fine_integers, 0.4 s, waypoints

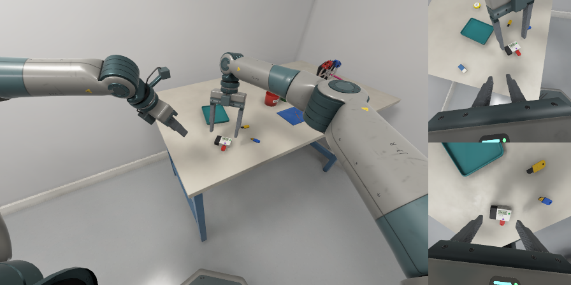R 665 61 868, -26 4 -96, -17 -99 0, 96. L 561 212 943, 40 -25 -88, -52 -85 0, 38. Camera 137 16 1325, 70 12 -70, 16 -99 0
66485,6145,86781,-30805,2643,4178,9600,56113,21203,94290,28130,-7921,7084,3808

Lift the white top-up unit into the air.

66468,6041,81903,-30808,2643,4181,9600,56117,21202,94294,28128,-7921,7087,3808
